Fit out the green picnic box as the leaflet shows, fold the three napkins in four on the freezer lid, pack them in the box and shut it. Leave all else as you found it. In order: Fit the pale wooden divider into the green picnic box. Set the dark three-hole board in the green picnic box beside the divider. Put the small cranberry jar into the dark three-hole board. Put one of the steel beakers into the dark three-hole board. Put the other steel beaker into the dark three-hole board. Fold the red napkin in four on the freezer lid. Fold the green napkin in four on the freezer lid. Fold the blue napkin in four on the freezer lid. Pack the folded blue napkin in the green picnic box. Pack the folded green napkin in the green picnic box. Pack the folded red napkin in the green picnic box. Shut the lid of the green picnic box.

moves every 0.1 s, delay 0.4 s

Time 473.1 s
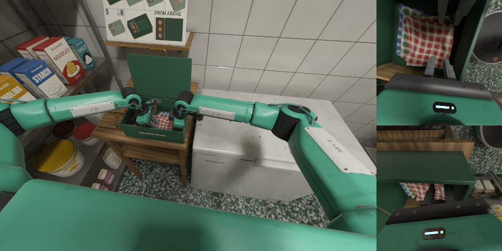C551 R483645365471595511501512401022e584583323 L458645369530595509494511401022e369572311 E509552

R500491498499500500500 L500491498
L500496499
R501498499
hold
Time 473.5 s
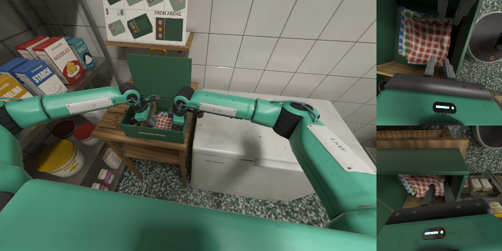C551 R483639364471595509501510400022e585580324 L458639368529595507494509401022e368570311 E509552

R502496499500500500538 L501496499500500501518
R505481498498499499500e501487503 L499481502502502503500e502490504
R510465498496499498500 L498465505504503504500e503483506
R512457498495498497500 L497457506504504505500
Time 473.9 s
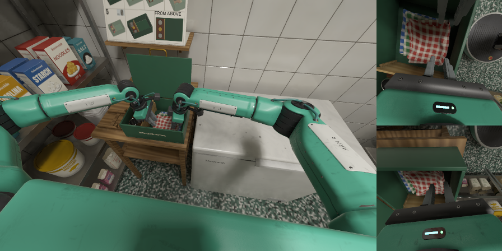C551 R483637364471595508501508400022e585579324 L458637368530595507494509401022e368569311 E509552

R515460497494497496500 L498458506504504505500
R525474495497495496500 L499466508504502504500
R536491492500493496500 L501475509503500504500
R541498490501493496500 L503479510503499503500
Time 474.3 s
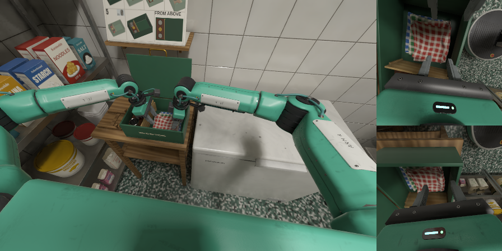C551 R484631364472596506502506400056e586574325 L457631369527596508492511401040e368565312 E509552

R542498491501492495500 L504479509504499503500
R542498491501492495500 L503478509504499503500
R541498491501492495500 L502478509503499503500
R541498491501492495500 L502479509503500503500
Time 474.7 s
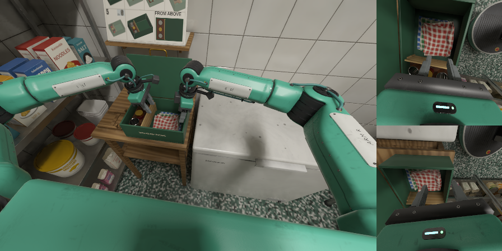C551 R496618362478598499510501400060e593567325 L456614373521597513487516402040e369560314 E509552

R542497491501492496500 L502479509504500503500
R542497491500492496500 L502478509504499503500
R541497491501492495500 L503477509504499503500
R541498491501492495500 L502478509503499503500e508488507
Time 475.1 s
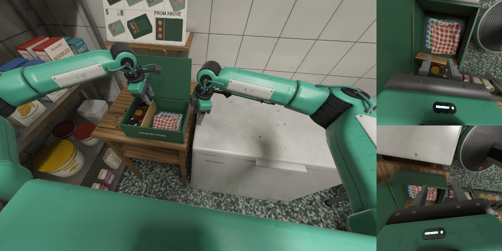C551 R514617359486599499522502402060e606564321 L457605378516597518488520403040e371556317 E509552

R541498491501492496500 L502479509503499503500
R542498491501492496500 L502478509504500503500
R539497492501493495500 L503479508504500502500
R523498494500496497500 L502487504
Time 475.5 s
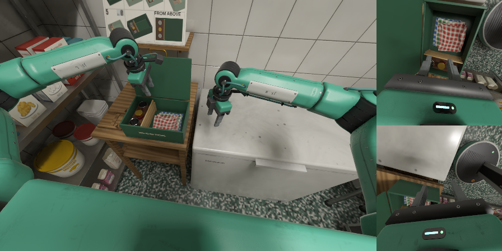C551 R532617356493600499534501406060e619562314 L457596383512597523487525404040e374553320 E509552

R507499497 L500496501
hold
hold
hold
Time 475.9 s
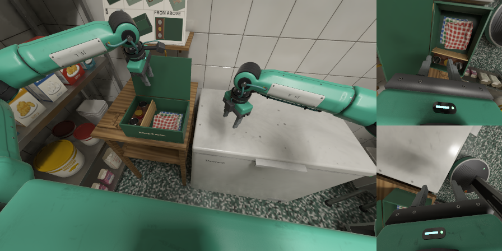C551 R550615352499600500545500411060e630559306 L458586387508596528487529405040e377547322 E509552

L501498498
hold
hold
L501499498
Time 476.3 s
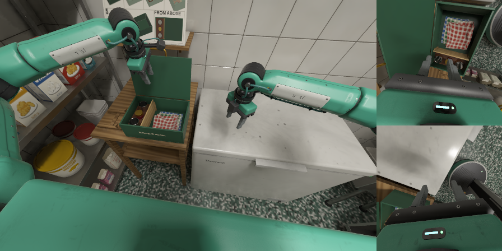C551 R552615352500600500546500411060e632559305 L458585388508596528487529405040e377547322 E509552

hold
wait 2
L502485510503499503500
L505472521505498505500
L507467525505497506500
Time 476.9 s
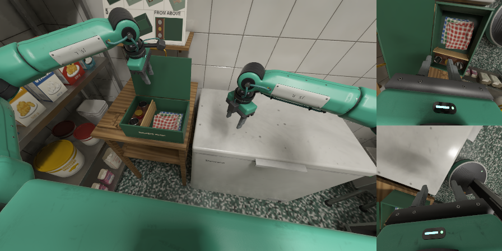C551 R552615352500600500546500411060e632559305 L458585387508596528487529405040e377547323 E509552

L507467525506497506500
L506467524506498506500
L506469524506498506500
L508478529505498504500
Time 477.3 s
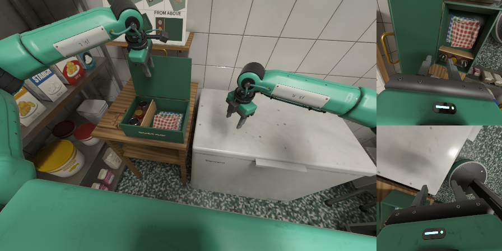C551 R552615352500600500546500411060e632559305 L459579392504595532487532406040e381544325 E509552

L510488534504498503500
L510493536503499503500
L510494532503499503500
R500499499 L506496519
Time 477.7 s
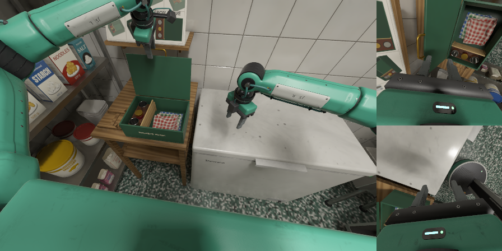C551 R551615352500600500546500411060e631559305 L461565404494592539488538408040e391536331 E509552

hold
hold
hold
hold
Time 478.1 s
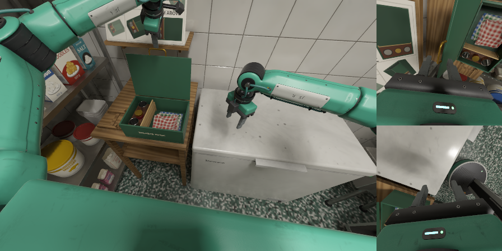C551 R551615352500600500546500411060e631559304 L466561420488590543488542410040e403533336 E509552

hold
L500500500
L500500500
hold
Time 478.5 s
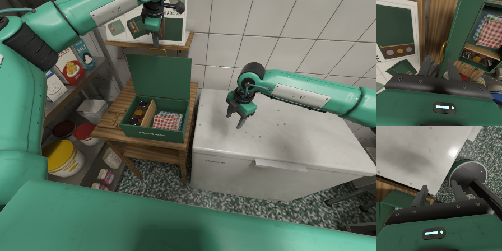C551 R552615352500600500546500411060e632559305 L466561421488589543488542410040e405533337 E509552

hold
L497505500500500500488
L495511502
L495513503
L496513502
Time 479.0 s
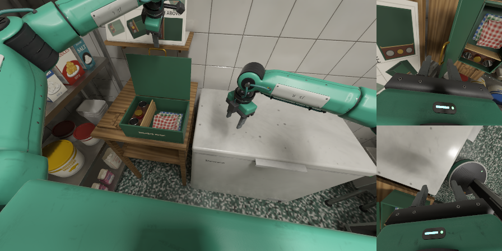C551 R551615352500600500546500411060e631559305 L466562421488589543488542410040e405533337 E509552

L497513503
L497513505
L498512505
L499511505
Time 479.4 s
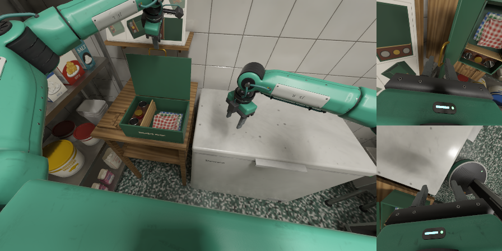C551 R551615352500600500546500411060e631559305 L464566423488589543488542410028e404536337 E509552

L499507503
hold
hold
hold
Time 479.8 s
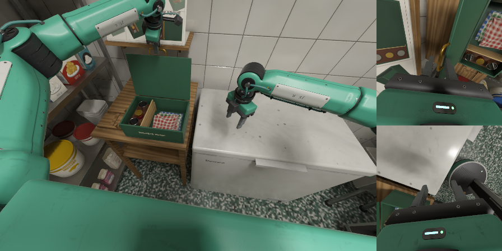C551 R551615352500600500546500411060e631559305 L463571425488589543488542410028e404539338 E509552

hold
hold
L500498498
hold
L499498498
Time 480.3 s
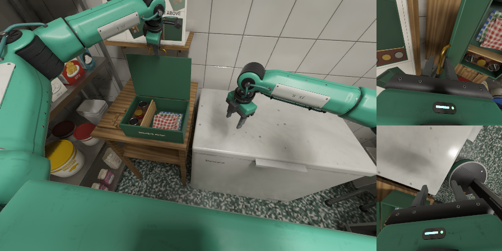C551 R551615352500600500546500411060e631559305 L462574426488589543488542410028e404540338 E509552

hold
hold
L500499499500500500497
L500499499500500500496
hold
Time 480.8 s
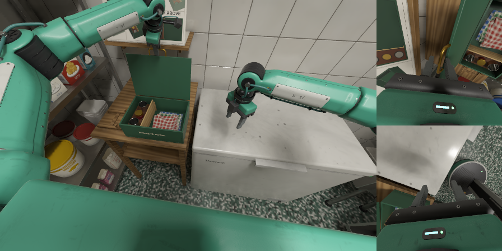C551 R551615352500600500546500411060e631559305 L462574426488589543488542410028e404539338 E509552

L500499498500500500497
hold
L500499498500500500497
hold
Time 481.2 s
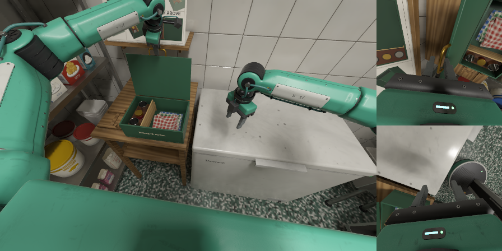C551 R551615352500600500546500411060e631559305 L462574426488589543488542410024e404539338 E509552

L500499499501500500497
hold
L500499499500500500497
hold
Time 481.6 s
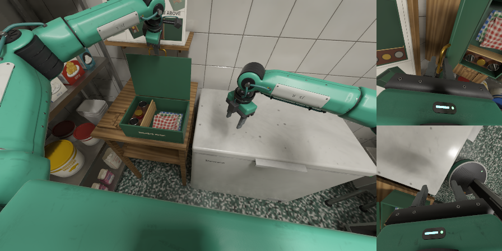C551 R551615352500600500546500411060e631559305 L462574426488589543488542410018e404539338 E509552

L500499498500500500497
hold
L500498499500500500497
hold
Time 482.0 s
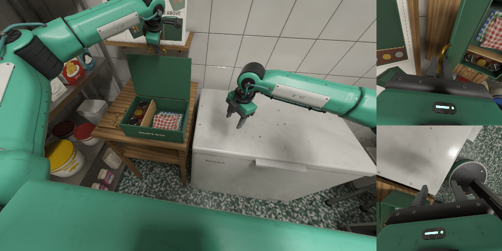C551 R551615352500600500546500411060e631559305 L462574426488589544488542410012e404539338 E509552

hold
hold
hold
L500498496
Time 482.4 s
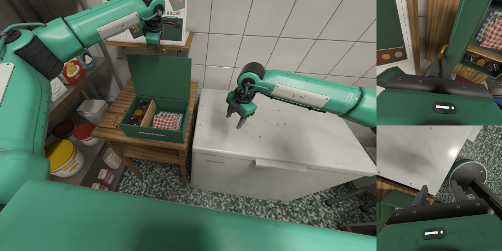C551 R551615352500600500546500411060e631559305 L462574426488589543488542410006e403540338 E509552

L499497493e498497499
L498497489
L498496486
L498496483501500500500
L497497482
L497497480
L497498479
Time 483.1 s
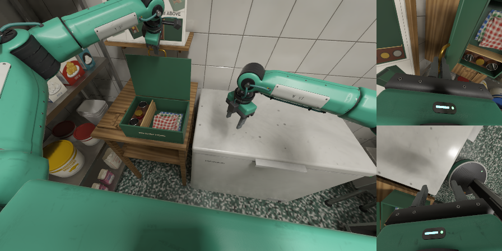C551 R551616352500600500546500411060e631559304 L462574423488589544488542410006e401539337 E509552

L497499479
L497500479
L497500480
L497501482500501500500
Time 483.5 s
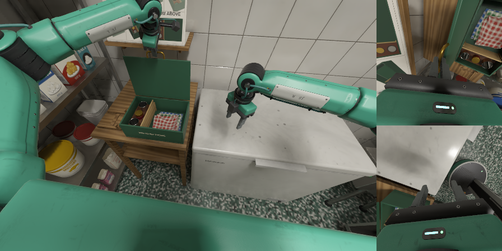C551 R551616352500600500546500411060e631560305 L461573416488589545488543411007e396539334 E509552

L497501485
L498501488
L498500493500500501500
hold
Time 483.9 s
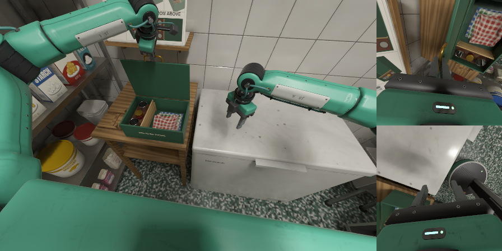C551 R551616352500600500546500411060e631560305 L460573407488589545488543411007e391539332 E509552

hold
L498500493
L497502486
L496504480501500500500
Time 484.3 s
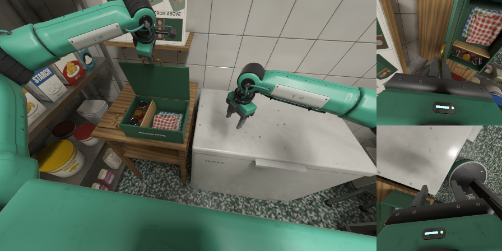C551 R551616352500600500546500411060e631560305 L459574403489589545488544411006e388540330 E509552

L495505476
L495507473
L494509471
L494511471501501501500
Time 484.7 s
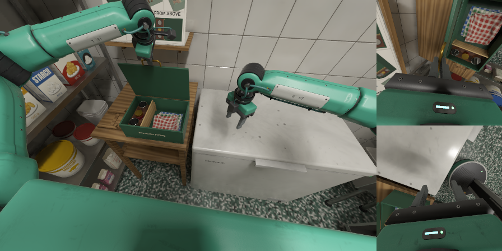C551 R551616352500600500546500411060e631560305 L459574400488589545488544411006e387540329 E509552

L494513472e488502491
L494514472
L495515474
L495517475500500500500
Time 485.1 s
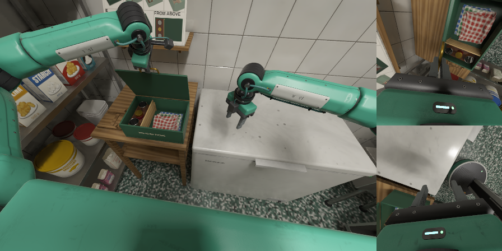C551 R551616352500600500546500411060e631560305 L458578389489588546489545411007e381542325 E509552

L495518475
L495520476501501501500
L495521477
L496522479
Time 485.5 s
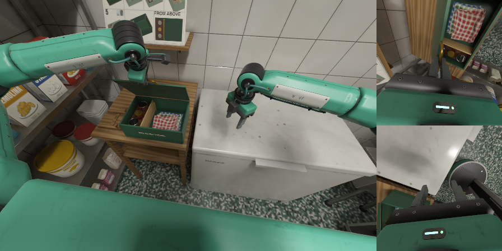C551 R551616352500600500546500411060e631560305 L456584377489587547489546412007e376544321 E509552

L496523480
L496524481
L496524482501501500500
L497525483
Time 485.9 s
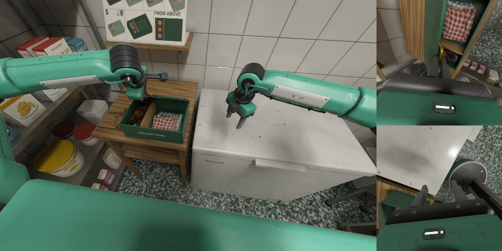C551 R551616352500600500546500411060e631560305 L455592368489587548489547413007e371548318 E509552

L497526485
L498524487e499509499
L498523488501500501500e500507500
L499522490
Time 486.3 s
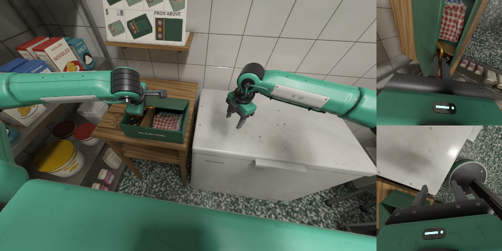C551 R551616352500600500546500411060e631560305 L454602360489587549489548413007e369553315 E509552

L499521491
L499518493
L499516494
L500514495500501501500
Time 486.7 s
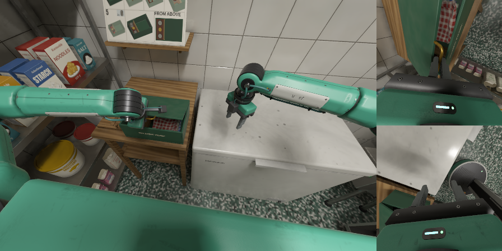C551 R552616352500600500546500411060e631560305 L453614355490586550489549413007e368558314 E509552

L500512495
L500509496
L500507496
L500503497
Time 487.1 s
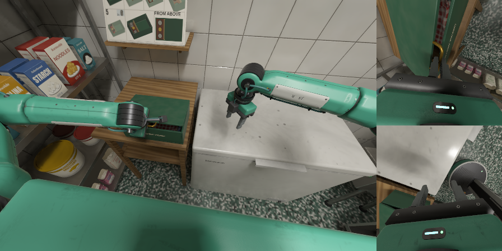C551 R551616352500600500546500411060e631560305 L452624352489586550489549414007e368562314 E509552

hold
hold
L500503497
L500507497
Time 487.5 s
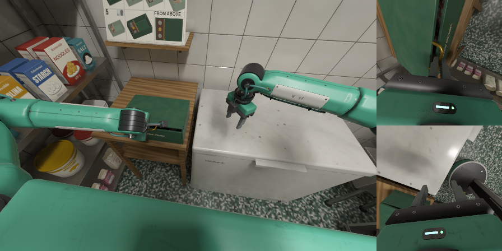C551 R552616352500600500546500411060e632560305 L452628351489585551489550414007e368564313 E509552

L500508497500501500500
L500506497
L500506497500501501500
L500506497
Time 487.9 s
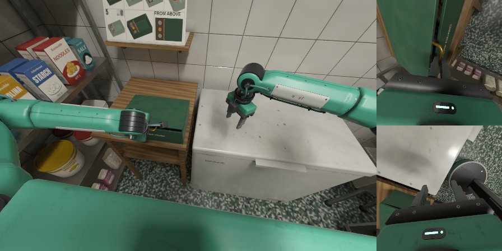C551 R551616352500600500546500411060e631560305 L452629351489585551489550414006e368565313 E509552

L500505497
L500503497
L500503497
L500502497
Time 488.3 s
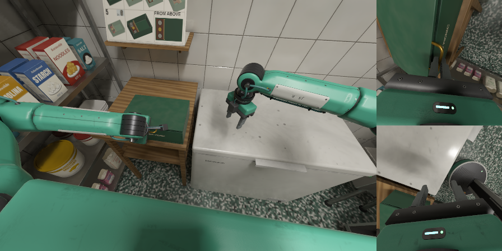C551 R552616352500600500546500411060e631560305 L452633351490585551489550414006e368567313 E509552

L500502497
hold
hold
L500501497499501501511
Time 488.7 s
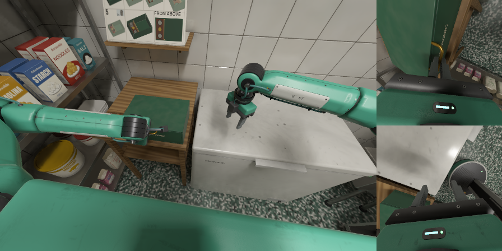C551 R552616352500600500546500411060e631560305 L452635351490585551489550414006e368568313 E509552

L500500497
hold
L501498499
hold
hold
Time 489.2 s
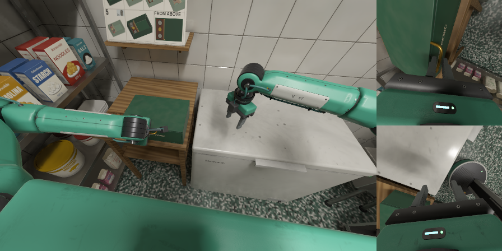C551 R552616352500600500546500411060e631560305 L452635350489585551489550414017e368568313 E509552

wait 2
L501494496
L501490494499500500500
L501489493
L501489493499500501500
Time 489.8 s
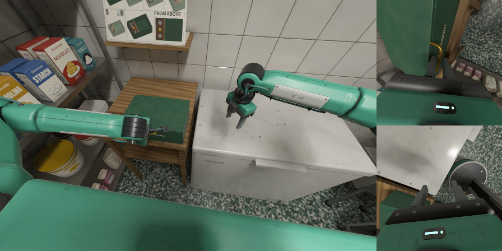C551 R552616352500600500546500411060e631560305 L452635350489585551488550414017e369568313 E509552

L501488493499500501500
L502489493498500500500e502492503
L501493495
hold
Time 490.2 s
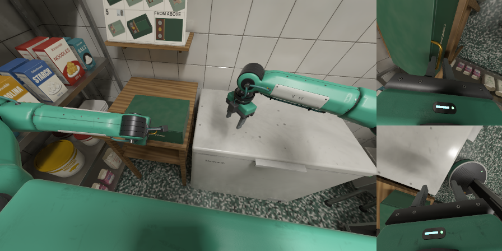C551 R552616352500600500546500411060e631560305 L452633349489586550488549414017e368566313 E509552

hold
hold
hold
hold
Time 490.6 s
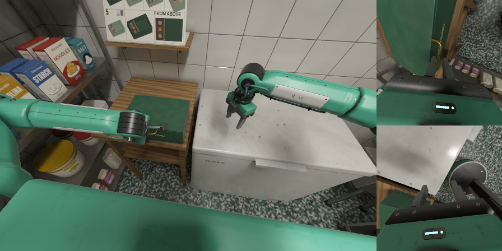C551 R552616352500600500546500411060e631560305 L453628346489587548488547413017e369564314 E509552

L501500500
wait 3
R500499499500500500540 L501486503496500500540
R500499499500500500540 L501474507492501499540
R501499499500500500540 L500470509490501499540
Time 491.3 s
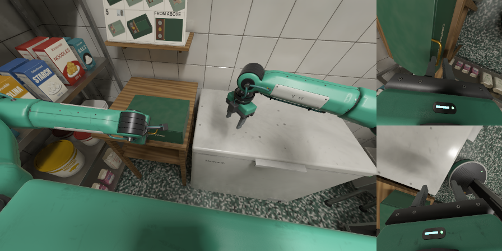C551 R552616352500600500546500411060e631560305 L453628346489587548488547412017e369564314 E509552

R501499498500500500520 L500470509490501499540
L500469509490501499540
R500499499 L500469509490501499523
L501468508493501499500
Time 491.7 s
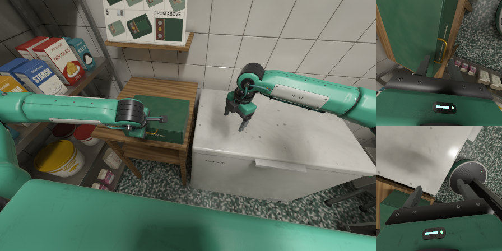C551 R551616352500600500546500411100e631560305 L453621349491591541488540409058e368561314 E509552

L501467507495500500500
L502466507496500500500e505483505
L502466506496500499500
L502466506497500499500
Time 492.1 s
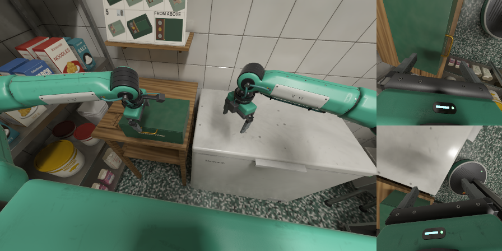C551 R552616352500600499546499411110e631560305 L453607353493596527487526404110e368554314 E509552

L501469506497500500500
L501481503498500500500
L501493500
hold
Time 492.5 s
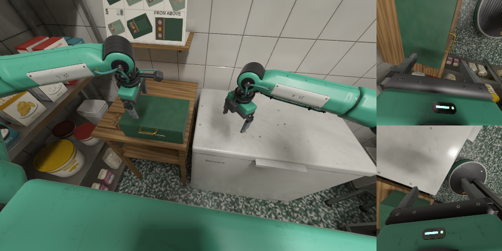C551 R551615352500600499546499411110e631559305 L454592356495598521487520403110e369547315 E509552

hold
hold
hold
R500500499
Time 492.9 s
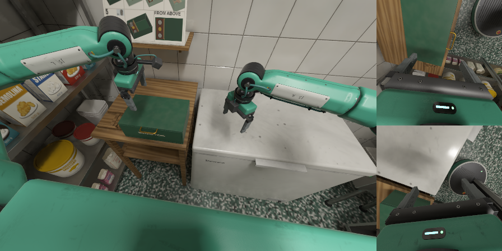C551 R552615352500600499546499411110e631559305 L454585358495598518487517402110e371544316 E509552

hold
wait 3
L500499499
hold
hold
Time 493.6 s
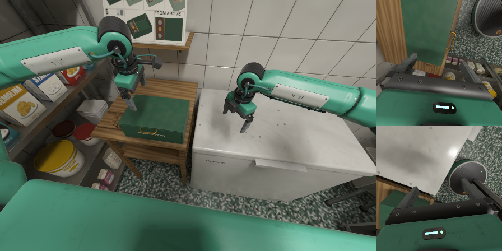C551 R551616352500600499546499411110e631559305 L454585358495598518487518402110e371544316 E509552

hold
hold
hold
hold
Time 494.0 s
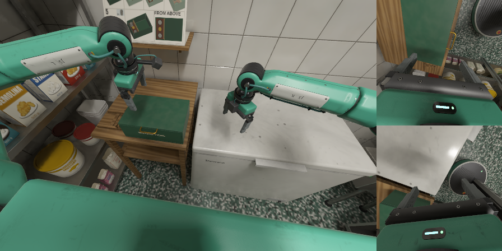C551 R551616352500600499546499411110e631559305 L454585358495598518487518402110e371544316 E509552

hold
hold
hold
hold
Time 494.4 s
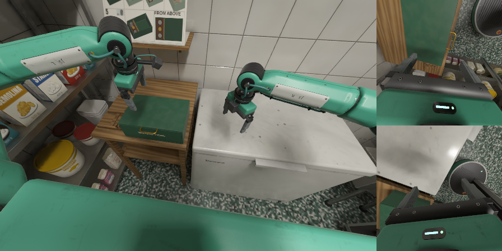C551 R551616352500600499546499411110e631559305 L454585358495598518487518402110e371544316 E509552

done
